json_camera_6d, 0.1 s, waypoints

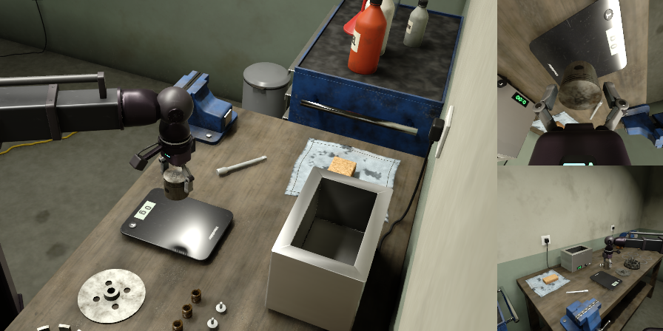R -155 35 1183, -6 77 63, -72 -47 51, 66. Camera 1807, 6 -77 -63
{"arm": {"position": [-0.155, 0.035, 1.183], "rotation": [-0.694, 0.422, -0.583, -0.717, -0.474, 0.510], "gripper": 0.066}}

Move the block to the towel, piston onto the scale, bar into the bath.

{"arm": {"position": [-0.157, 0.056, 1.200], "rotation": [-0.690, 0.423, -0.587, -0.721, -0.477, 0.504], "gripper": 0.045}}
